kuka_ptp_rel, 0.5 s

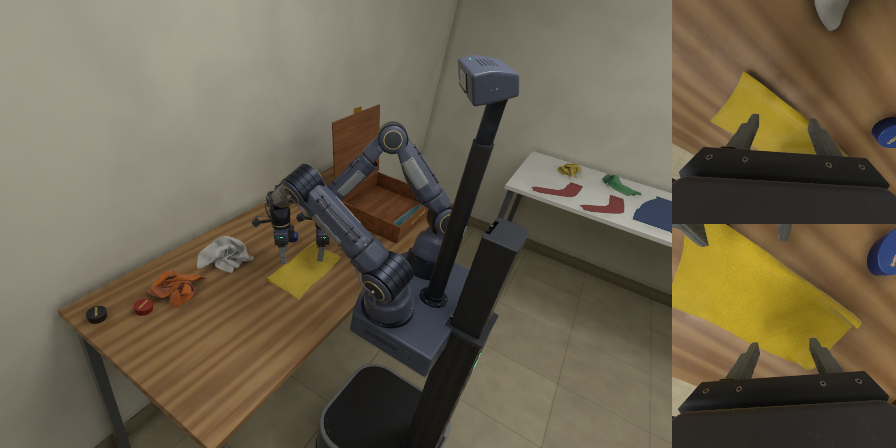R joints -34 52 -8 101 -20 37 6, 430 0 69, 3 0 -100, 63 -77 2, 72. L joints -5 56 8 81 -28 60 -111, 516 108 68, -15 -1 -99, 63 -77 -9, 71. Torso joints 593. Base. Camera -261 1013 1006, 44 -71 -55, -80 -59 11

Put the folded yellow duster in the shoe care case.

R: PTP_REL {A1 -6.57, A2 1.98, A3 -4.31, A4 0.49, A5 6.43, A6 -2.00, A7 17.18}
R: GRIP(68.8)
L: PTP_REL {A1 1.16, A2 3.72, A3 5.12, A4 -4.14, A5 -1.99, A6 5.46, A7 -16.37}
